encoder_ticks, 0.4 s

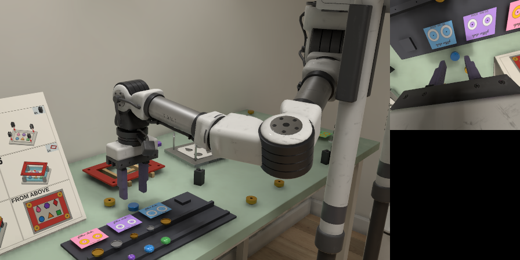R joints -112 70 91 112 109 96 5, 506 368 50, 0 1 -100, 7 100 1, 44. Torso joints 687. Base. Camera -194 942 499, 63 -71 -32, -74 -67 3
777,2848,3085,3317,3289,3141,2102,44,687,0,0,2048

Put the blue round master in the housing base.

774,2841,3115,3306,3306,3113,2165,44,687,0,0,2048
